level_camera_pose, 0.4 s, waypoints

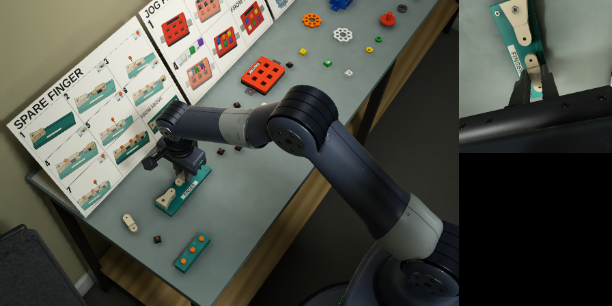R -111 1135 680, 0 100 1, -83 0 56, 18. Base. Camera 1177, 0 84 55, 100 0 0
R472784420500600501417500556018 B500500500

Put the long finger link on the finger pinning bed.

R472785419500600501419500559000
